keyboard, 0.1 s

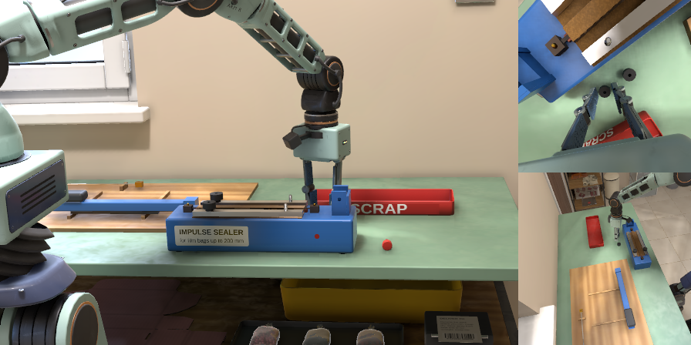R 102 479 1597, -1 100 0, -86 -1 51, 33. Base. Camera 504, -1 23 97, 100 5 0

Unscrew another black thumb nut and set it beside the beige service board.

> a2 r12 e3
